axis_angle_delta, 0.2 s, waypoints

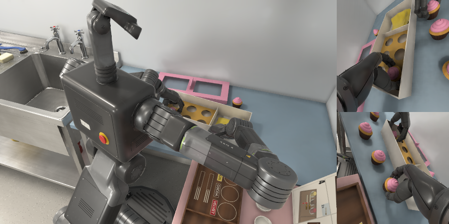R 295 -278 35, 0 0 -100, 50 87 0, 45, tips 15 17 124, 24 76 125, 6 77 125, -10 40 61, -21 39 56. L 343 0 40, 0 0 -100, -75 66 0, 54, tips 15 -12 125, 24 -81 126, 7 -82 126, -10 -40 62, -22 -40 56. Base. Camera -394 -568 857, 58 47 -66, 63 -77 1

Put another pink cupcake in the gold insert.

right position: 0.0 0.0 0.0; gripper: 3.0; thumb: -0.1 0.5 0.0; index: 0.0 -0.2 0.0; middle: 0.0 -0.4 -0.1; ring: 0.0 0.1 -0.2; little: 0.0 0.1 -0.1
left position: 0.0 0.0 0.0; gripper: 5.4; thumb: 0.0 0.0 0.0; index: 0.0 -0.1 0.0; middle: 0.0 -0.1 0.0; ring: 0.0 0.0 0.1; little: 0.1 0.1 0.2
base: 0.0 0.0 0.0
